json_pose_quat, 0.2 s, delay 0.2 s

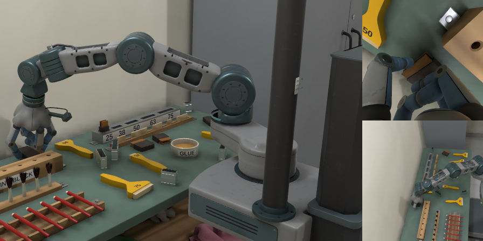R 713 239 33, 25 -2 -97, 9 100 0, 53, tips 0 -37 157, -15 0 128, 0 36 159, 23 0 97. Base. Camera -534 1012 615, 62 -72 -33, -75 -66 2
{"arm": {"position": [0.713, 0.239, 0.033], "rotation": [0.128, 0.044, 0.991, -0.005], "gripper": 0.053, "thumb": [0.000, -0.037, 0.157], "index": [-0.015, 0.000, 0.128], "middle": [0.000, 0.036, 0.159], "ring": [0.023, 0.000, 0.097]}, "base": [0.000, 0.000, 0.000]}

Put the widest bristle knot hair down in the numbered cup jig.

{"arm": {"position": [0.687, 0.178, 0.084], "rotation": [0.122, -0.018, 0.992, 0.002], "gripper": 0.039, "thumb": [0.000, -0.026, 0.154], "index": [-0.018, 0.000, 0.125], "middle": [0.000, 0.019, 0.153], "ring": [0.024, 0.000, 0.098]}}
